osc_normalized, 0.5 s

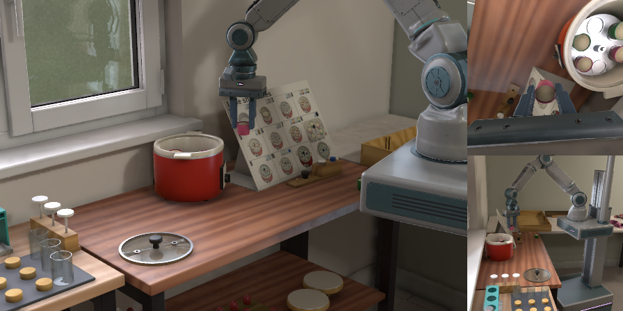R 584 2 861, -1 0 -100, 96 29 -1, 34. Base. Camera -368 1485 1343, 53 -79 -31, -83 -55 -1

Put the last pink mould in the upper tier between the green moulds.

[0.375, 0.592, -0.020, 0.006, -0.005, 0.220, 0.42, 0.000, 0.000, 0.000]
